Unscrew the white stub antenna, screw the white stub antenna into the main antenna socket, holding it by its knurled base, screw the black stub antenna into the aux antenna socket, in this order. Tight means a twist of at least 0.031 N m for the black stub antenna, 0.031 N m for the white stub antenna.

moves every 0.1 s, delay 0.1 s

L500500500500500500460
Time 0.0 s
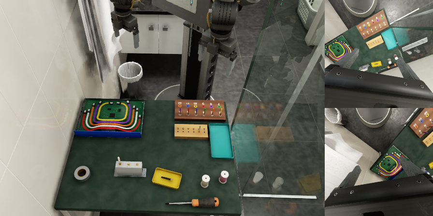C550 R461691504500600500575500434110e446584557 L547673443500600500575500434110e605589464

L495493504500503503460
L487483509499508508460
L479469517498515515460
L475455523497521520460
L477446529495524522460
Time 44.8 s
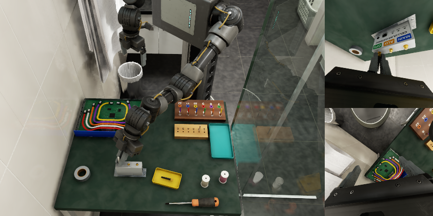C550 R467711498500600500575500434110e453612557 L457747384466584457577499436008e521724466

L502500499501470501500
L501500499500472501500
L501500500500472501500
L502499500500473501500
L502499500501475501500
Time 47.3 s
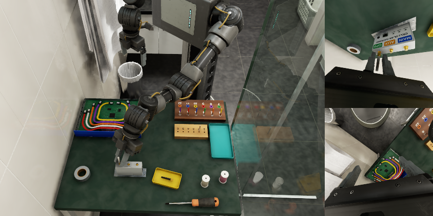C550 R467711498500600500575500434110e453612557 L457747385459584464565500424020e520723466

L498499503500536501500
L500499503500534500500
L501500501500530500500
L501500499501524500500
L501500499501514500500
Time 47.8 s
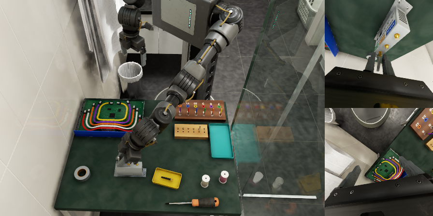C550 R467711498500600500575500434110e453612557 L456748385446584493512500401020e525706454

L501499500500505500500
hold
hold
hold
L500500500500499500480
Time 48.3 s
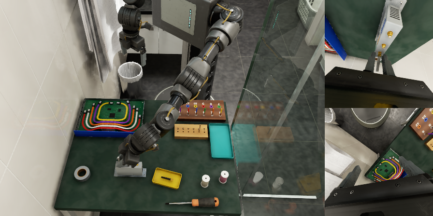C550 R467711498500600500575500434110e453612557 L457747385446584498503500400020e526703452

L500500500500497500500
L500499500500491500500
L500500500500485500500
L500499500500479500500
L500499500500476500500
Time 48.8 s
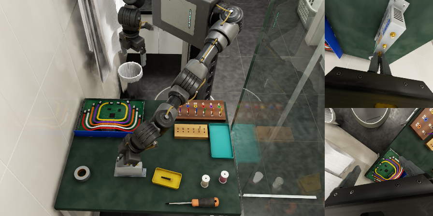C550 R467711498500600500575500434110e453612557 L457747385447584490519500402008e522713459

L500499500500474501500
L500499500500473501500
L500499500500472501500
L500500500501471501500
L501500500501470501500
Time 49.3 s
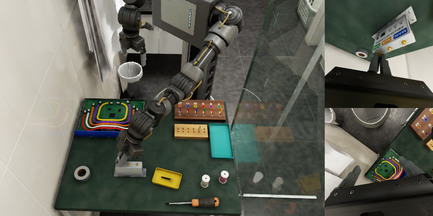C550 R467711498500600500575500434110e453612557 L457747384459584464566499425008e521724466

L501500500500470501500
L502500500500470501500
L502499499501471501500
L502499500501471501500
L502499500501472501500
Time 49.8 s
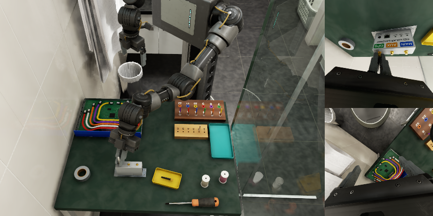C550 R467711498500600500575500434110e453612557 L457747384480584449593500463008e519720465

L502499500500473500500
L502499500500474500500
L501499501500477501500
L500500501501482501500
L500500501501489500500
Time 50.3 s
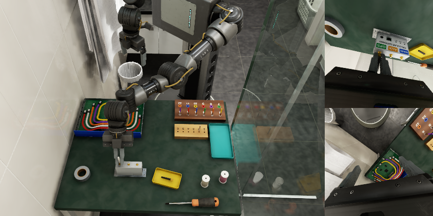C550 R467711498500600500575500434110e453612557 L458747384504583445600500507008e508701468

hold
hold
L500500501
L500500501500500500500
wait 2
L500500501500501500512
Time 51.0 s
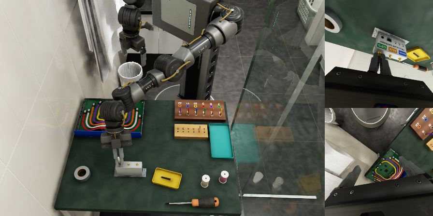C550 R467711498500600500575500434110e453612557 L458747384507584446599500513008e507698468

L500500501500503500500
L500499500501512500500
L501499499501521500500
L502500499500528500500
L501500499500532500500
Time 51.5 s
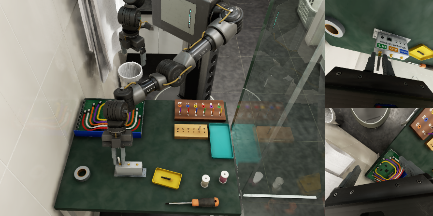C550 R467711498500600500575500434110e453612557 L457747384496584446600500492020e513712467

L500500499500535500500
L499500500500536500500
L498500502499537501500
L497500502499538501500
L497500502500538501500
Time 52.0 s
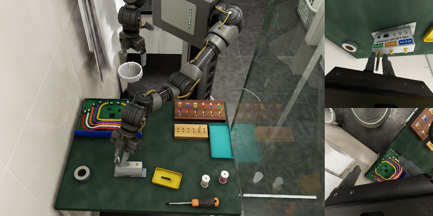C550 R467711498500600500575500434110e453612557 L457747384464584459575500434020e520724467

L497499503500537500500
L499499503500536500500
L500499503500534500500
L500500501500530500500
L501501499500525500500
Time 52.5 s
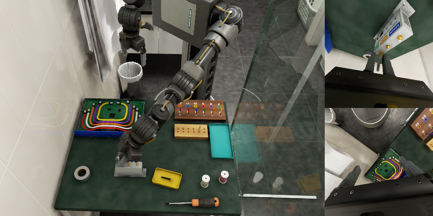C550 R467711498500600500575500434110e453612557 L456747385446584491516500401020e523711458

L501500499501514501500
L501499500501505501500
hold
hold
hold
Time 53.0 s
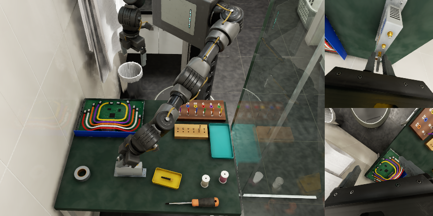C550 R467711498500600500575500434110e453612557 L456747385445583499503500400020e526703453

L501500500500499499480
L501500500500497499500
L500500500500491500500
L500500500500484500500
L499500500500479500500
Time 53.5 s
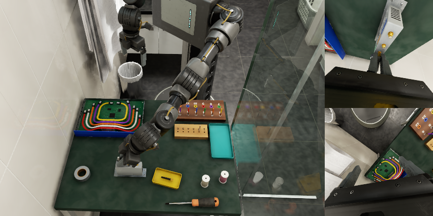C550 R467711498500600500575500434110e453612557 L457747385446584494512500401008e523710457

L499500500500476500500
L499500500500474500500
L499500500500473501500
L499500500500472501500
L500500500500471501500
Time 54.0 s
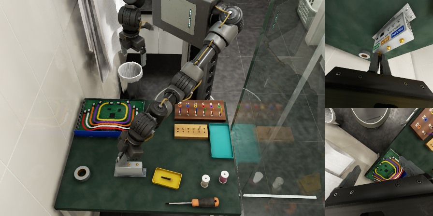C550 R467711498500600500575500434110e453612557 L457747385454584470554499416008e521723466

L500500499500471501500
L501500499500471501500
L501500499500470501500
L501500498501470501500
L501500499501471501500
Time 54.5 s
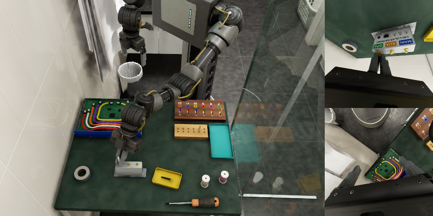C550 R467711498500600500575500434110e453612557 L457747384476584451589499454008e519721466

L501500499500472501500
L502500499500474501500
L502499499500475501500
L501500499500477500500
L500500500500481500500
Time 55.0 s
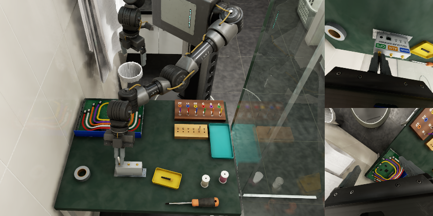C550 R467711498500600500575500434110e453612557 L458747384500584445600500500008e509704468

L500500500500489501500
hold
hold
L500500500
hold
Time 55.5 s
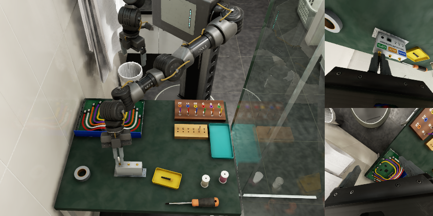C550 R467711498500600500575500434110e453612557 L458747384507583445599500514008e506697469

L500500500500501500512
Le503507498
L500500499501507500500
L501500499501517500500
L501499499500525500500
L500500500500530500500
